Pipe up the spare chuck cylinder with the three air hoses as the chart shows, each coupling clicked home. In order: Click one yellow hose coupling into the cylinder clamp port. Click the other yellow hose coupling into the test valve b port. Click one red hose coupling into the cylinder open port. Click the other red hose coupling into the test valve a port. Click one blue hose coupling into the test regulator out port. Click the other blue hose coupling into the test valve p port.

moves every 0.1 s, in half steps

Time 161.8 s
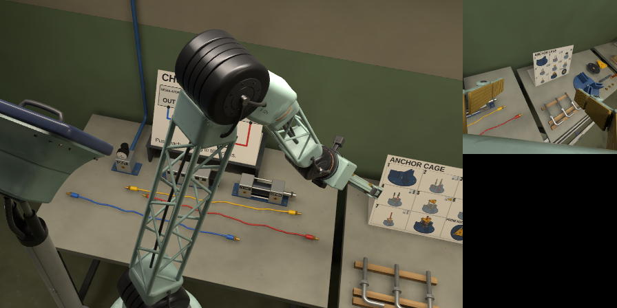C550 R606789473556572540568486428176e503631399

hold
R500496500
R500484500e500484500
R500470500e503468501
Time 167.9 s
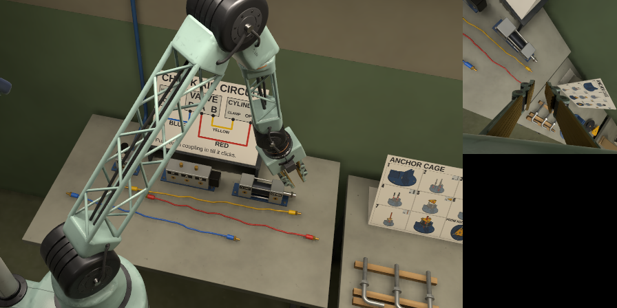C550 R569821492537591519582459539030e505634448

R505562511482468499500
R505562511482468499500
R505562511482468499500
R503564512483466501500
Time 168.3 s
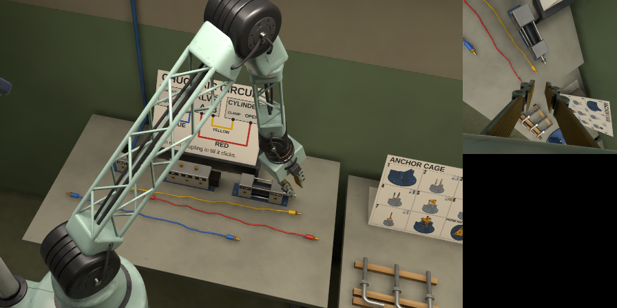C550 R570835494533593514569466564030e513644457

R503564512483466501500
R505562511485466500500
R505562513486466502500
R507564512486466502500
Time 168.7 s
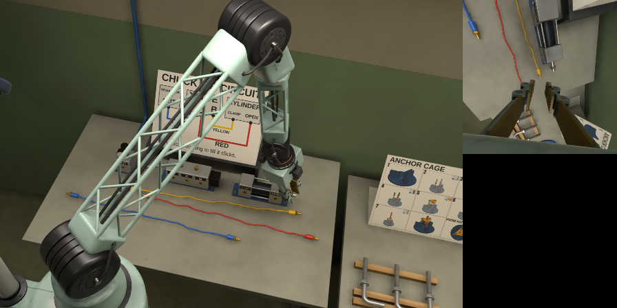C550 R571849496529595511550475583030e521656464

R505564513487466501500
R504562514487464501500
R507558512489466500500
R507556512489470500500
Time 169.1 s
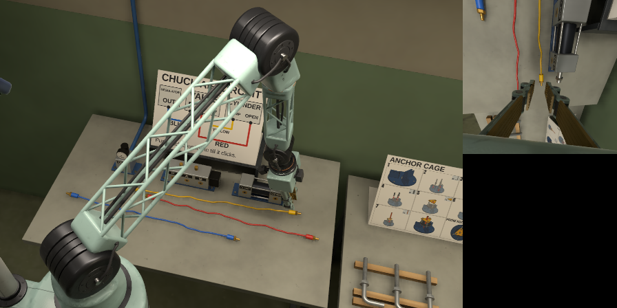C550 R572863499525596508527485595030e527668471

R505544511492476501500
R503530507494482500500
R504512505
hold
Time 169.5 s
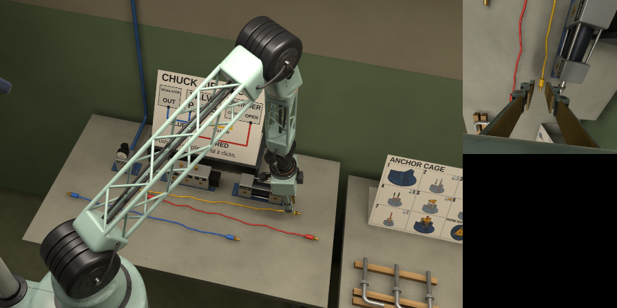C550 R573871500524597506514490599030e530675474

hold
R500500500
hold
R503504501500500500493
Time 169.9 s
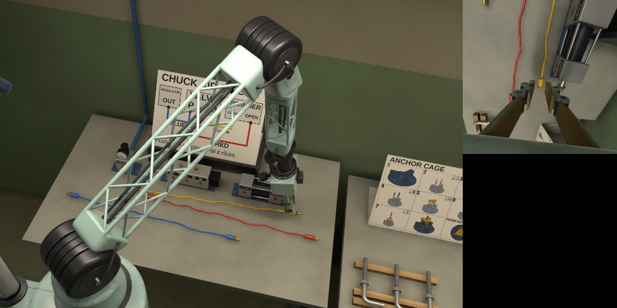C550 R573871500524597507514490599030e530675474

R510518502
R518536506
R519548509
R517548510
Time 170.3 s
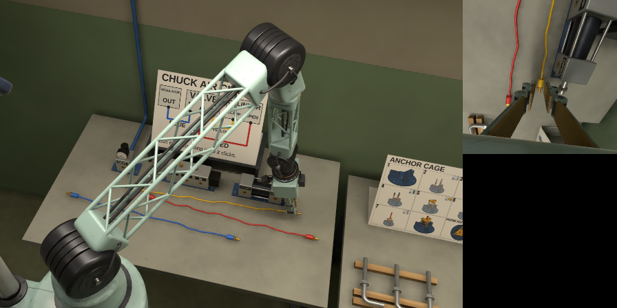C550 R576877501524597506514490599023e533681476

R509540507
R505528507502498499500
R502514506
R502510504502500499477
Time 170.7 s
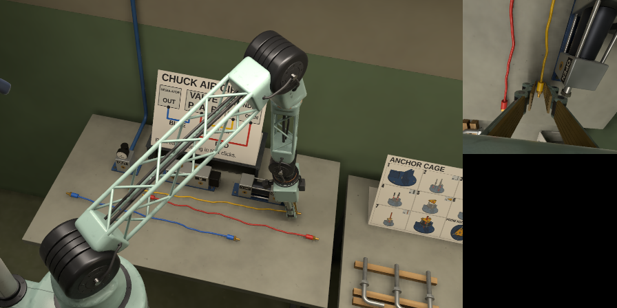C550 R577883502524597507513490599023e536687478

hold
hold
hold
hold
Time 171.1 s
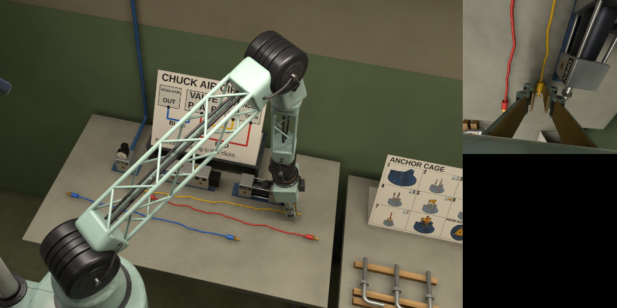C550 R576883501524597507513490599017e536687478

hold
hold
hold
R499492498501494502500
R493474488501486502500
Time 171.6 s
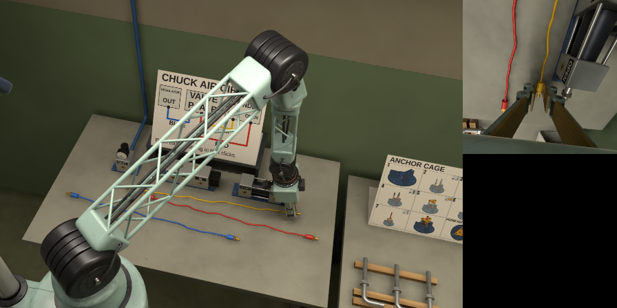C550 R576882501523597507510490599016e536686477

R488456477500476500500
R482450473497468499500
R475456476497464499500
R468462476497464499500
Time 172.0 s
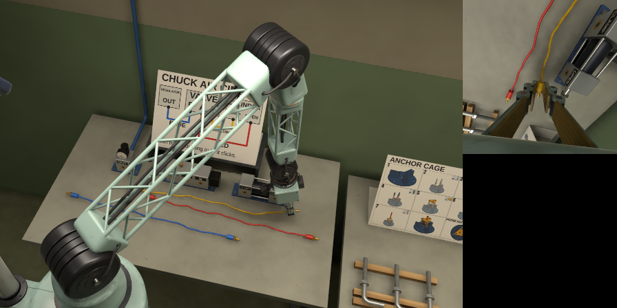C550 R572872496523597512486491599016e534676471

R462464481497462497500
R453470485497462497500
R449478493497462499500
R445486497497462499500
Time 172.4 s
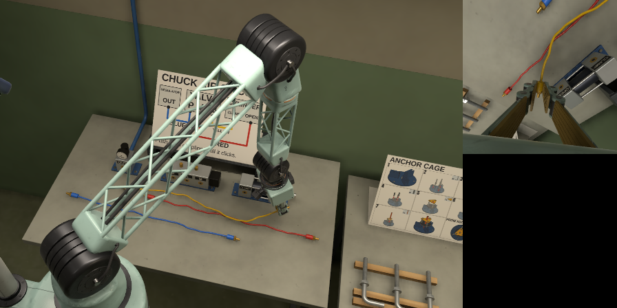C550 R562866493522596517458494591016e530669468

R443494504498462501500
R442498507498462501500
R442500507496460502500
R443500509497462503500
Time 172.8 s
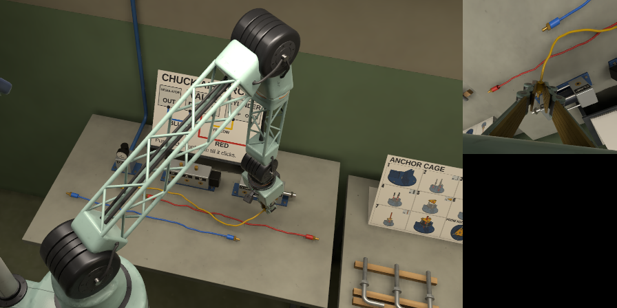C550 R549866494518596520434497575016e527667470

R442502507495462504500
R442502507493462505500
R443504509493462505500
R444506511493462505500
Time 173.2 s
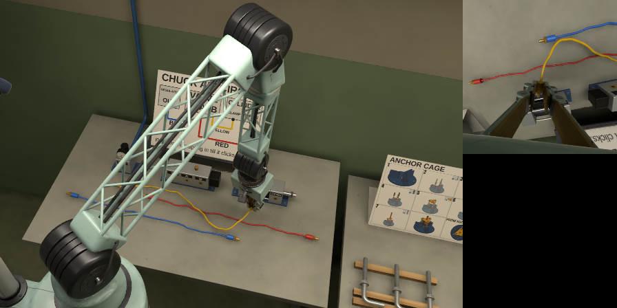C550 R537866496510598519415499553016e523666473

R451516516493462505500
R455524523494462502500
R470530526496466502500
R484530524498472501500
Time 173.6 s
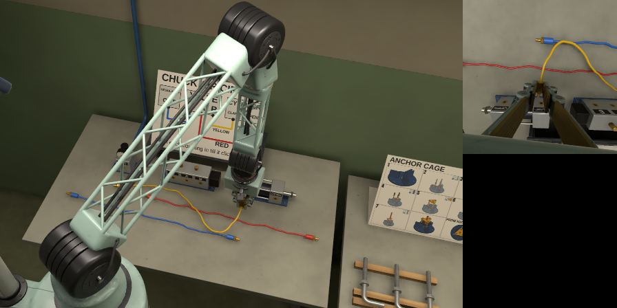C550 R529871501505598517404500529016e520669480

R496528521498480501500
R499524518500488500500
R500512511502494499500
hold
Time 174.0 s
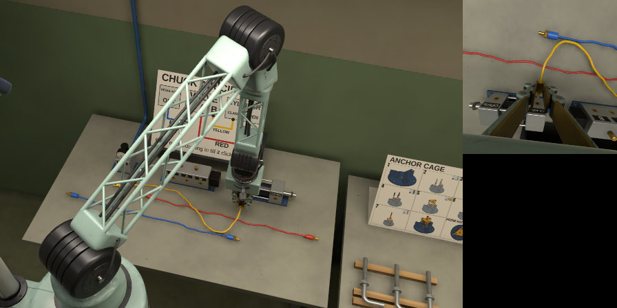C550 R529875504503599517402500520016e520674484

R500500500
hold
hold
R502498504
R502494506
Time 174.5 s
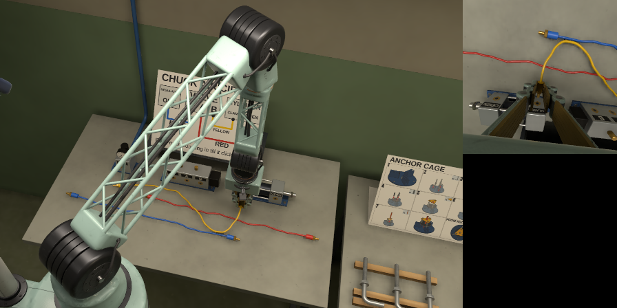C550 R529875504503598517402500521016e520674484

R500490506
R501490508
R503494512
R503500516
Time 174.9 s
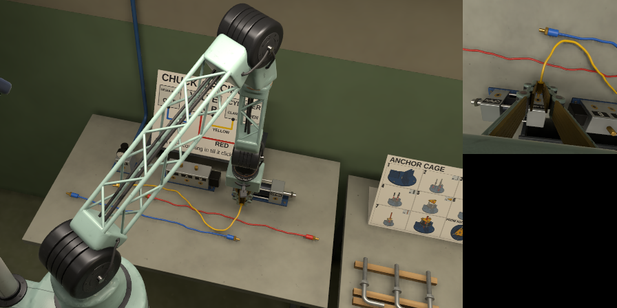C550 R529873506503599517402500521016e519673483

R503500518
R504500520
R505498517
R505500517
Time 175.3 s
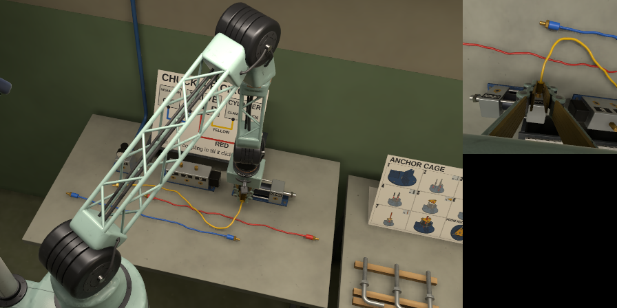C550 R530874509503599516402499521016e518673485

R505498522
R507498527
R509498531506500498500
R509500531
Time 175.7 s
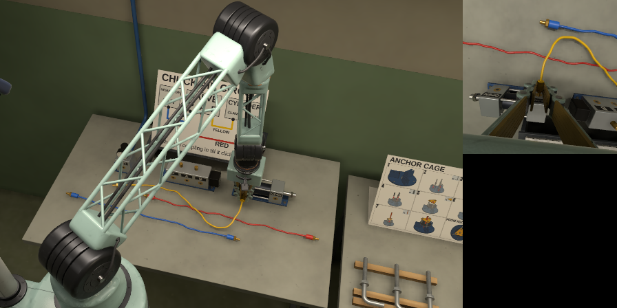C550 R530873510503599514402500521016e516673486

hold
hold
hold
hold
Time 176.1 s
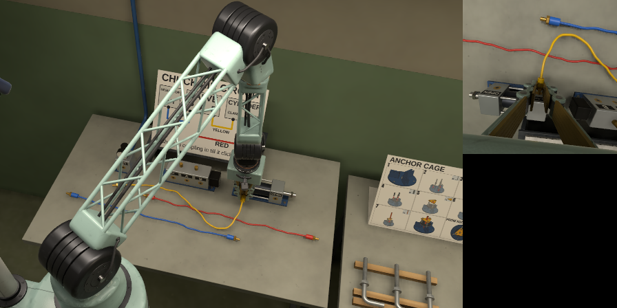C550 R530874512503599515402500521016e516673487

hold
hold
R502498499
R497500484
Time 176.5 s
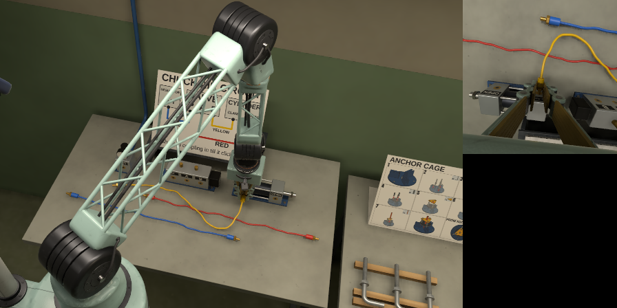C550 R530874512504599516402500521016e516673486

R494500474
R494502474
R496502484498500501500
hold
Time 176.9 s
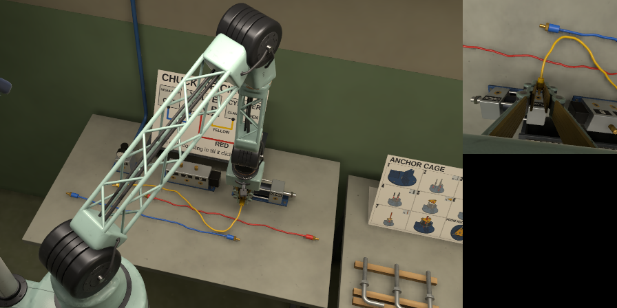C550 R529874507504598518402500521016e519673484

hold
R501500502498500501500
hold
hold
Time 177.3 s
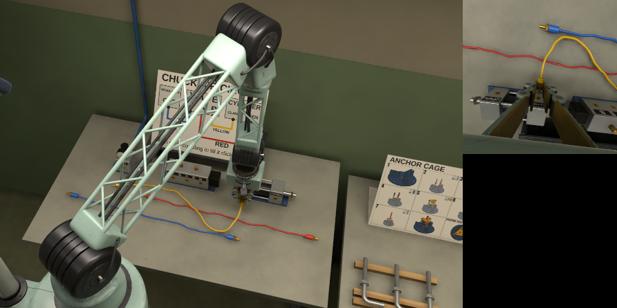C550 R529874507503599516402500521016e518673484

R496502506496500502500
R496506512491500504500
R504506516488500503500
R509502516493500499500
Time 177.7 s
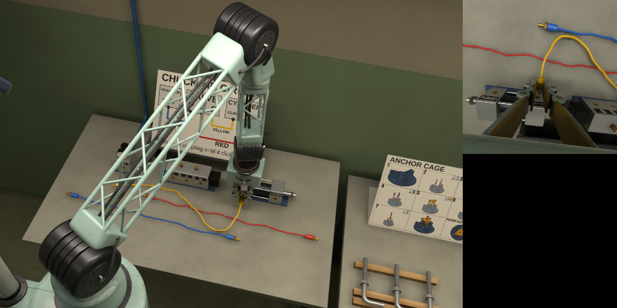C550 R529875509502599511402499521016e517674487

R508498518
R507496523
R503500518
R504498516
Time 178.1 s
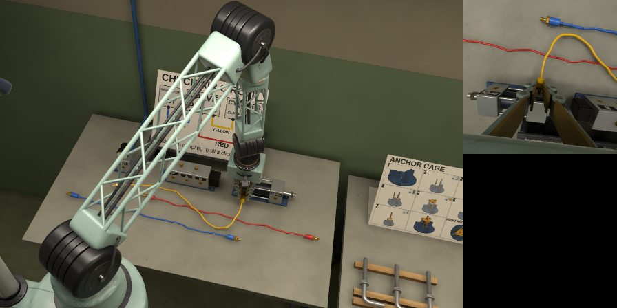C550 R530875513503599510402501521016e515675489

R503496512
hold
hold
hold
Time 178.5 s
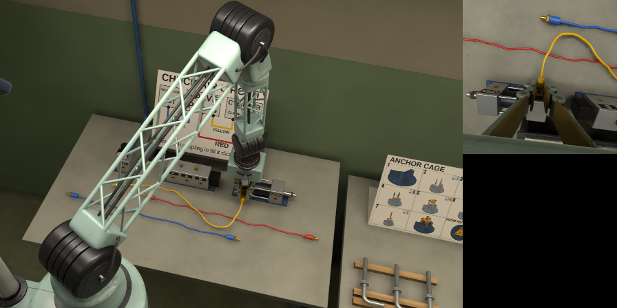C550 R530875513503599510402501521016e515675489

R501500497501500502500
R499500487
R496500480
R495500483
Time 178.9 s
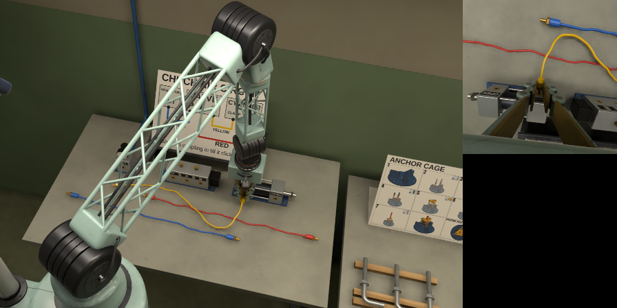C550 R530874511502599511402500521016e516674488

R493502483
R495502483
R501500491
R494504490
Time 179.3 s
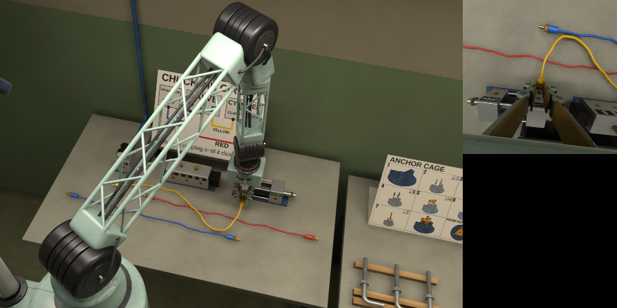C550 R530875508502599511402500521016e517674487

hold
hold
hold
hold
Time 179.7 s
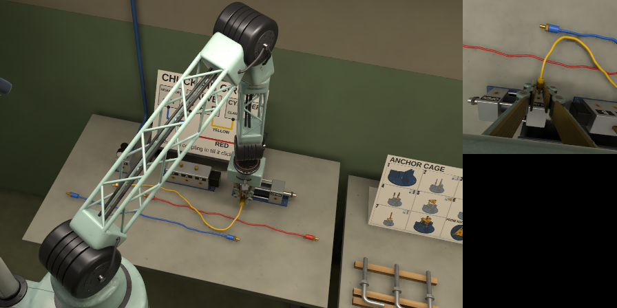C550 R530874509502599511402500521016e517674487

hold
hold
hold
hold
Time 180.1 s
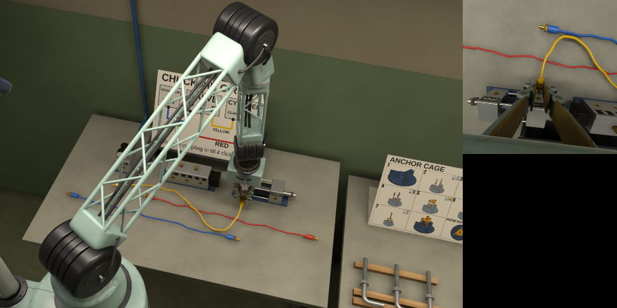C550 R529875508502599510402500521016e517674487

hold
hold
hold
hold
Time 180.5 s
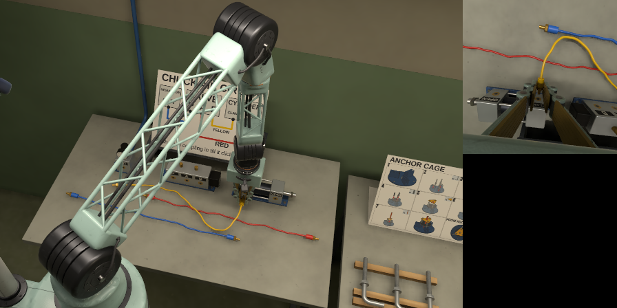C550 R530875509502599511402500521016e517674487

hold
hold
hold
R500500504504500500500
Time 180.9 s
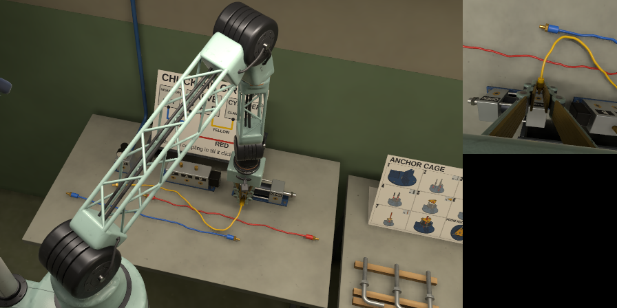C550 R529875508502599510402500521016e517674487

R502500510510500498500
R504500514
R508498518504500498500
R506500519
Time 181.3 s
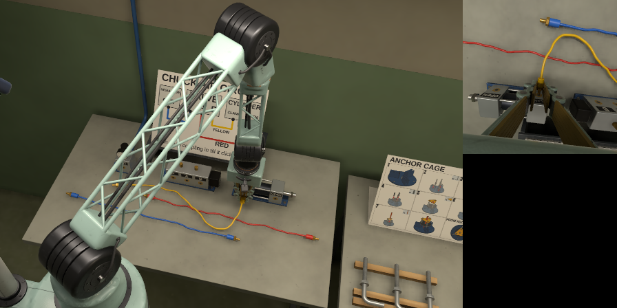C550 R530875511503599515402500521016e517674487

R504500520
R503498516502500499500
R504498514
hold
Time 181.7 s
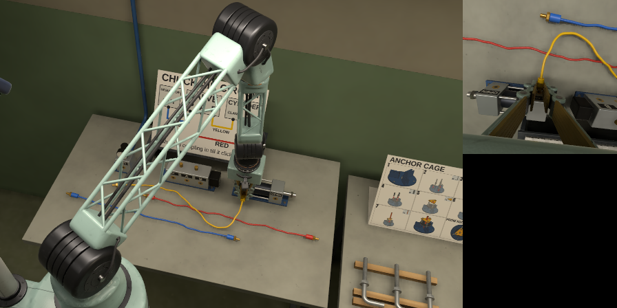C550 R531875514503599515402500521016e516675488

hold
hold
R500498496
R498500486
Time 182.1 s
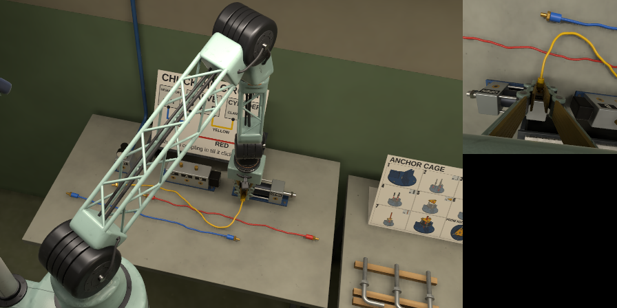C550 R531875514503599515402500521016e516675488

R494500476
R494500474
R496502486
hold
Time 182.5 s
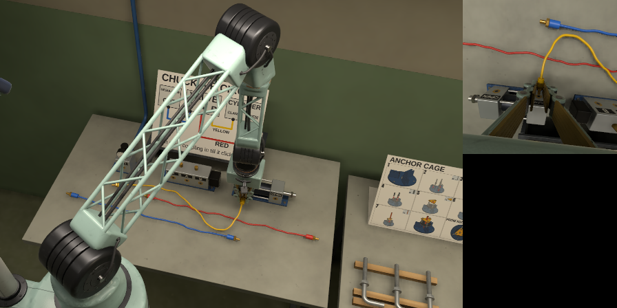C550 R530875510503599516402500521016e518674486

hold
hold
R501502502
R500504504
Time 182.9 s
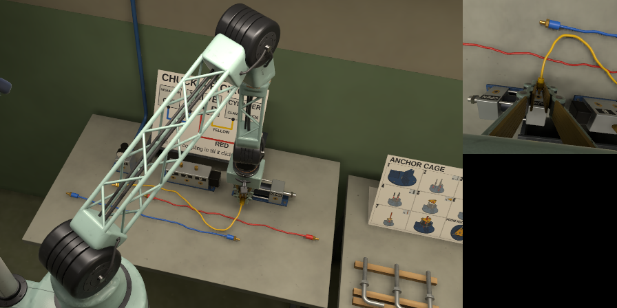C550 R530875510503599515402500521016e518675486

R502504510
R504500514
R504500516
R503500518
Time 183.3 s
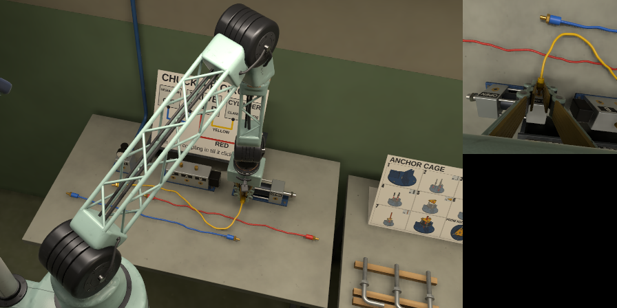C550 R530876512503599515402500521016e517675487

R503500516
R503498518
hold
R505498517
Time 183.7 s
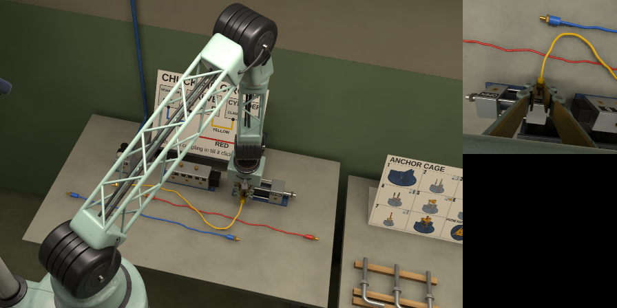C550 R530876512503599513402500521016e517675488

hold
hold
R501500502
R499500487
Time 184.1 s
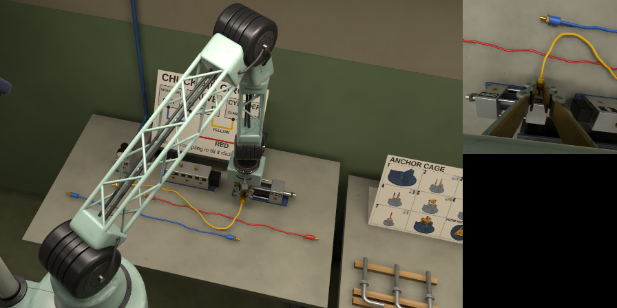C550 R530876512503599514402500521016e517675488

R496500480
R493502477
R495502489
hold
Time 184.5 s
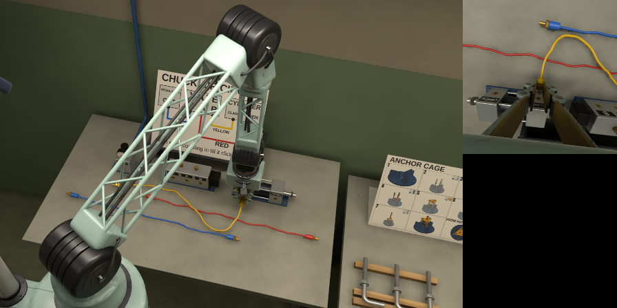C550 R530876509503599516402500521016e519675486

R499500498
hold
hold
hold
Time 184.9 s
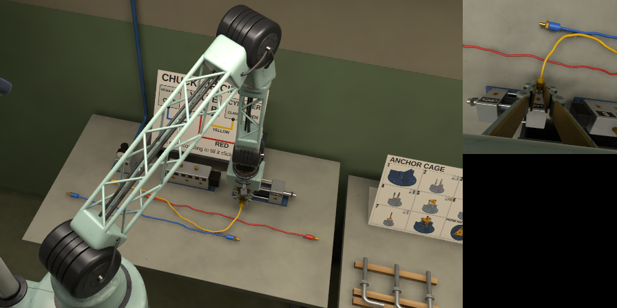C550 R530876508503599515402500521016e519675486

hold
hold
R500496504
R500492511502500499500
R502494514
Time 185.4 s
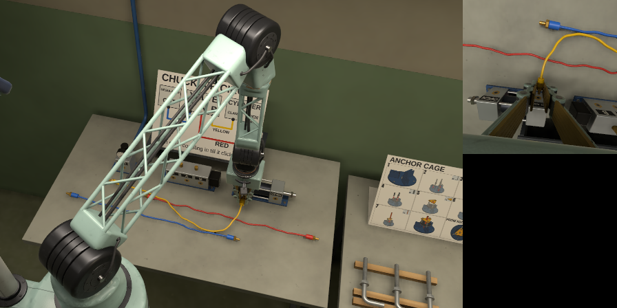C550 R530875509503599516402500521016e518675486

R504498516
R505500517
R505500517
R504500514
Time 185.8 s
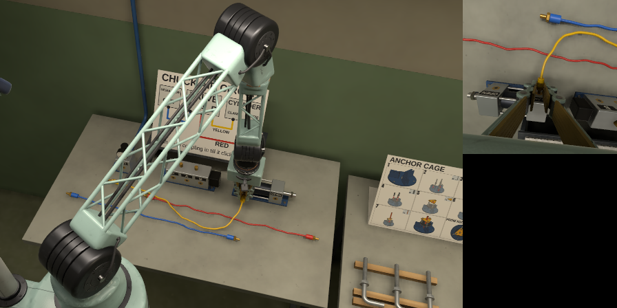C550 R530875513503599516402500521016e517675487

R502500510
R502500510
hold
hold
